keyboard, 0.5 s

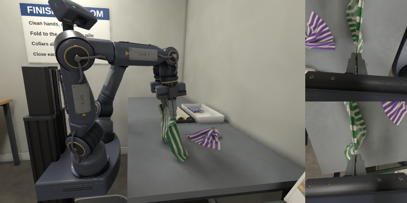R 86 194 631, 15 99 2, 98 -15 14, 2. L 63 195 781, 15 99 3, -98 15 -15, 2. Base. Camera 401, 0 22 97, 100 -1 0

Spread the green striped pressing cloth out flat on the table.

R> d9 r14 s7 l1 L> d9 r15 s8 l1 z2
